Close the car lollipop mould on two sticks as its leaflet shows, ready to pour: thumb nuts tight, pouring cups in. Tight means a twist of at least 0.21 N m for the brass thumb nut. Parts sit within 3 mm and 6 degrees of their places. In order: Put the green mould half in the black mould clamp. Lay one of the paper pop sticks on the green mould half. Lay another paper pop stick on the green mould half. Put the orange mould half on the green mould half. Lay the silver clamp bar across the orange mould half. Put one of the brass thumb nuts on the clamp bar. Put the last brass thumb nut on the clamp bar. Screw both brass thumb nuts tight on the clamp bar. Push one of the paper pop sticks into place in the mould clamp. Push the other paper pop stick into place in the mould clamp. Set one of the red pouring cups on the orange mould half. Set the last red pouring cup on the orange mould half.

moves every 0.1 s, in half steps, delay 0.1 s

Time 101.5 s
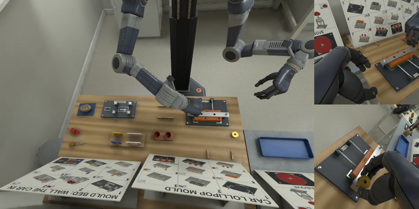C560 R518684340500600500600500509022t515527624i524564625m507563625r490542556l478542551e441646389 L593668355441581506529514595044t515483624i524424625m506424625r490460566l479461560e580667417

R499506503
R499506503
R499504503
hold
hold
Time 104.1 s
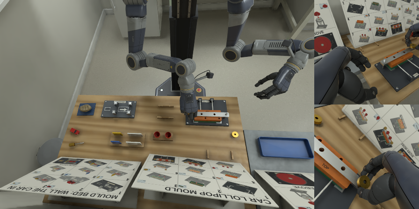C560 R518687340500600500509500400021t515527624i524564625m506562625r490543556l478542551e453662408 L593668355441581506529514595044t515483624i524424625m506424625r490460566l479461560e580667417

Rt501504499i500498499m500499499 L487502485500496494500
Rt500499500i500501500m500501500 L475506468501492485500
Rt500498500i500502500m500502500 L460514444502486474500
R498496501t500497500i500504500m500503500 L447520423503480463500
R499484503t500496500i500505500m500505500e495494485 L437524411503478457500
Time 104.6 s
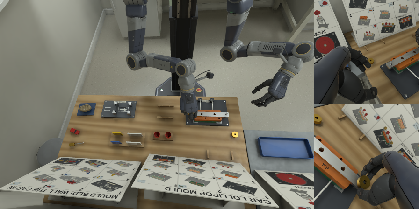C560 R518687340500600500509500400026t515524625i524565625m506564625r490543556l478542551e453662408 L588671345453588503523509597044t515483624i524424625m506424625r490460566l479461560e577667418

R499468503t500492499i500509500m500510500r500499502l500499504 L433526404502476455500
R494456500497490499500t500495500r500498506l500499503 L433526400501474453500
R489452499492476496500t500498500r500499504l501498506 L435528406500476456500
R480470498489462493500l501500503 L448546426499482465500
R476492497486450490500r500500502l500500503 L465562452499488477500
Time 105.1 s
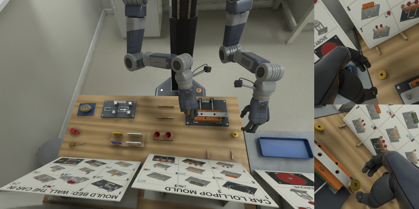C560 R516678339503600496526495404042t515518624i524575625m506575625r490541561l479540556e449661408 L571682318495600500502500600044t515483624i524424625m506424625r490460566l479461560e573667412

R475500495484444489500l500500502 L482558478498494488500
R475502494482442489500r500500502 L496542495
R474502492482444489500r500500502e464498531 L501524502
R475504494482446489500r500500502l501500501 L501508504500498500500
R477502495485454492500r500500502
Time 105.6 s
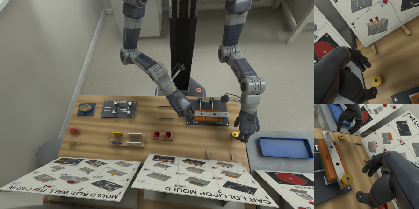C560 R510678337517598486566478428042t515518624i524575625m506575625r490541564l478540558e441663419 L569692315500600500499500600044t515483624i524424625m506424625r490460566l479461560e572667414

R484502495489466493500
R493500498494482496500r500499501
R498500501r500499501l500499501
R501500502500498500500
hold
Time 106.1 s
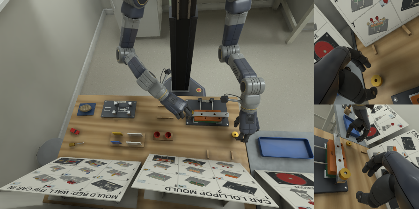C560 R507679335524596483578471445042t515518624i524575625m506575625r490540566l479539560e436661419 L569692315500600500499500600044t515483624i524424625m506424625r490460566l479461560e572667414

hold
R499498503 L500514500
L500530500
L501538502
L501538502
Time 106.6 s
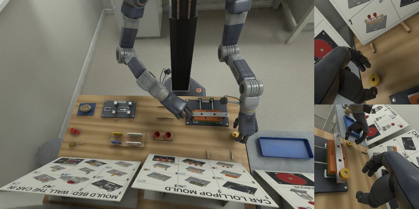C560 R507679335524596484579471446042t515518624i524575625m506575625r490540566l479539560e436661419 L569696314500600500499500600044t515483624i524424625m506424625r490460566l479461560e572667415

L499530503
L499518503
L501508502
hold
hold
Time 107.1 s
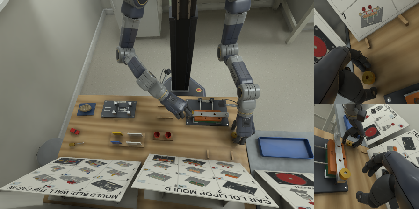C560 R507679335524596484579471446042t515518624i524575625m506575625r490540566l479539560e436661419 L569702314500600500499500600044t515483624i524424625m506424625r490460566l479461560e572668417

hold
Lt500495500i500505500m500504500
L498498501
Li500505500m500504500
Lt500497500i500505500m500504500
Lt500497500i500505500m500504500
Lt500497500i500505500m500504500
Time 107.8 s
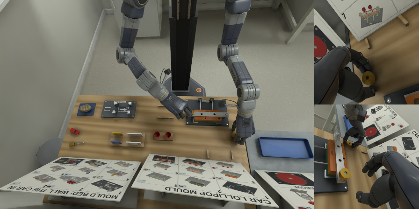C560 R507679335524596484579471446042t515518624i524575625m506575625r490540566l479539560e436661419 L569702314500600500499500600032t515477624i524431625m506430625r490460566l479461560e572668416

Lt500497500i500505500m500504500
Lt500496500i500505500m500504500
Li500505500m500504500
Lt500501500i500500499m500502500
Lt500495499i499503499l500500499
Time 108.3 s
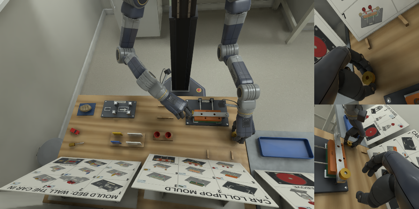C560 R507679335524596484579471446042t515518624i524575625m506575625r490540566l479539560e436661419 L569702314500600500499500600024t515475624i524436626m506435625r490460566l479461560e572668416

Lt501489497i499505498m500503498r500500497l500500498
Lt501484496i499507498m500505497l501500497
Lr500500497
L501488502t501488497m500507498r500500497l501499497
L501472502r500500497
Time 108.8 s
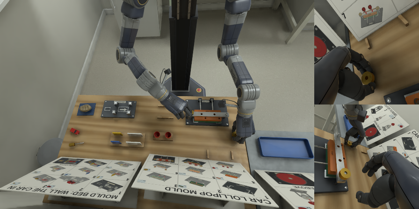C560 R507679335524596484579471446042t515518624i524575625m506575625r490540566l479539560e436661419 L569702314500600500499500600021t515472624i524438625m506435624r490460563l479461557e572668416

L501448502r500500497l500500498
L499424503r500500497l500500498
L494412515500496500500
L488410533500486500500t501488497r500499498l500499498
L478432560500474500500
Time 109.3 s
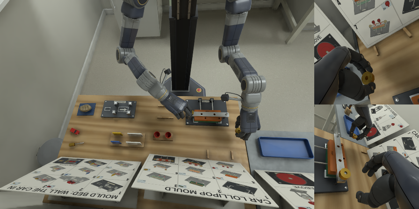C560 R507679335524596484579471446042t515518624i524575625m506575625r490540566l479539560e436661419 L569687315500600499497501600021t515472624i524438625m506435625r490460559l479460553e572667413

L465468587502464499500
L464496590503462501500r499499499l500499499
L473510570500468500500
L483520544500480500500
L494526519r500499499l500499499
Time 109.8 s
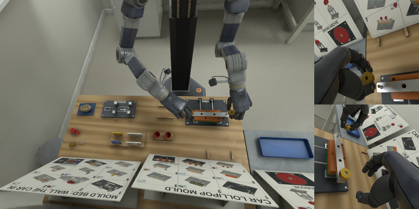C560 R507679336524596484579471446042t515518624i524575625m506575625r490540566l479539560e436661419 L561679336500600499467501594021t515472624i524438625m506435625r490459557l478459552e569669427

L500520506
L501510502502500499500
hold
L499498503
hold
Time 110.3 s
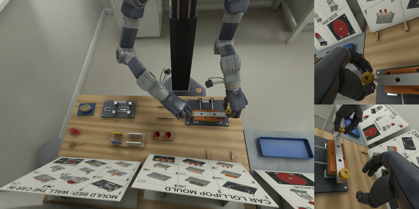C560 R507679335524596484579471446042t515518624i524575625m506575625r490540566l479539560e436661419 L560683337500600500465500594021t515472624i524438625m506435625r490458556l478458551e569669428

L498500501
L497504499501500496500
L497504499502500493500
L498502501
L499504503
L501506504
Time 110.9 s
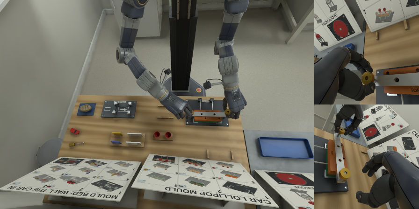C560 R507679335524596484579471446042t515518624i524575625m506575625r490540566l479539560e436661419 L560684336503600501465500594021t515472624i524438625m506435625r490458556l478458551e569669428

L501506502
L501506502
hold
hold
hold
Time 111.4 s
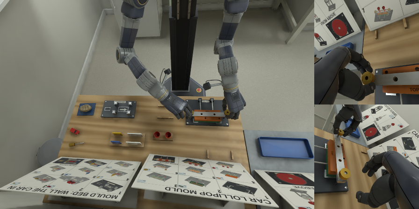C560 R507679335524596484579471446042t515518624i524575625m506575625r490540566l479539560e436661419 L560685336503600501465500594021t515472624i524438625m506435625r490458556l478458551e569669428

hold
L501504502
L501510502
L501510502
L501506502498506501500
L499502503500534500500
L499500504500566500500
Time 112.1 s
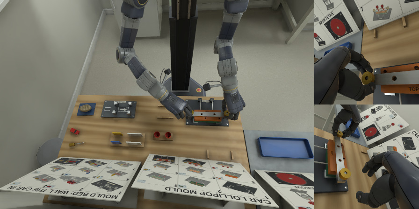C560 R507679335524596484579471446042t515518624i524575625m506575625r490540566l479539560e436661419 L560687336503600500470500596021t516472624i524438625m506435625r490458556l478458551e569669431

L499500504500580500500
L499500504500582500500
L499500504500582500500
L501500504498582501500
L501500502498584501500i499505499m499507497r500499500
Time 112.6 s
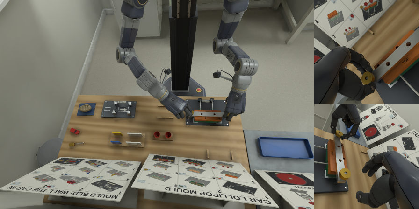C560 R507679335524596484579471446042t515518624i524575625m506575625r490540566l479539560e436661419 L560688337503600499536500593021t516472624i524438625m506435625r490458556l478458551e568669430

L501500502500584500500
L501500502500582500500
L501500502500576500500
L501498502500548500500
L501498502500518500500
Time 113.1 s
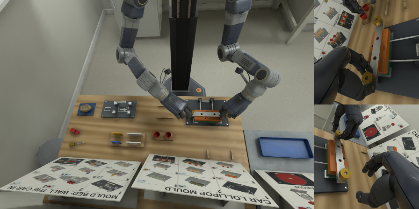C560 R507679335524596484579471446042t515518624i524575625m506575625r490540566l479539560e436661419 L560688337501600497593501538021t517473624i523438625m505436624r490457556l478458551e574667413

hold
L498500501t498487497i500505499
Lt498491498i500504499m500505498
Lt499497499i500501499m500501499
Lt501500500i499499500m500499500
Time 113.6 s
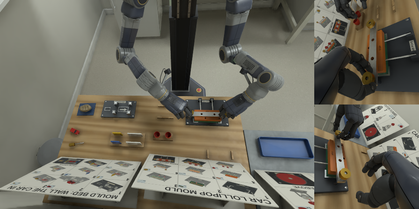C560 R507679335524596484579471446042t515518624i524575625m506575625r490540566l479539560e436661419 L560688337501600497594501535021t517473624i524438625m505436624r490457556l478458551e574667413

Lt501502500i499497500m500498500
Lt500503500i500496500m500496500
Lt500504500i500495500m500495500
Lt498508500i500490501m500492501r500501502l500502503
Lt498505500i500491500r500502506l500501503
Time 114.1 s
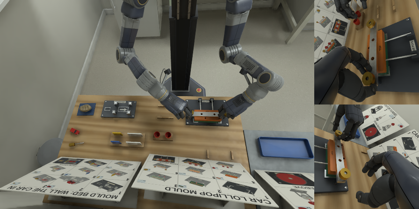C560 R507679335524596484579471446042t515518624i524575625m506575625r490540566l479539560e436661419 L560688337501600497594500535031t517478624i523432625m505431624r490457556l478458551e574667413

Lm501495500r500501504l501502505
Lm501498500l501501503
Lr500500502
Ll500500502
L501496502r500500502
L501488502r500500502l500500502
L501476502r500500502l500500502
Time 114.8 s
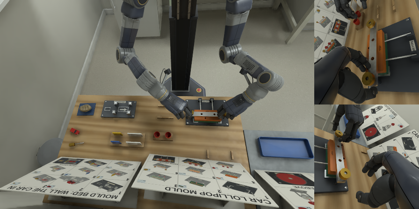C560 R507679335524596484579471446042t515518624i524575625m506575625r490540566l479539560e436661419 L560687337501600497594500535043t516482624i523425625m506425625r490459563l478460557e574666412

L499466503r500500502e513496487
L499460503
L501466502r500501501l501501501
L501474502r500501501
L499486503
